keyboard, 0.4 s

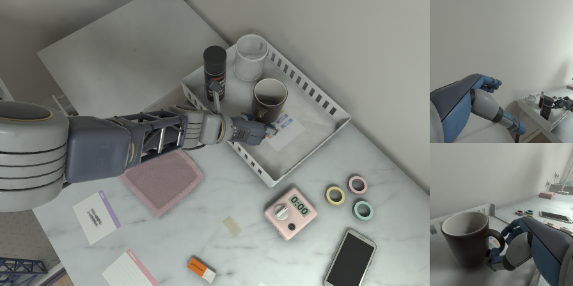R 109 665 338, 41 69 60, 86 -7 -50, 19, tips 14 17 90, 14 61 91, 5 37 65, -8 34 55. L -310 406 711, 57 48 -67, -82 25 -52, 81, tips 13 10 103, 18 -89 104, 3 -89 105, -11 -90 102. Camera 1474, 0 92 39, 100 0 0

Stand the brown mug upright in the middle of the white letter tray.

R> a2 r3 s4 x1 middle 0 0 -2
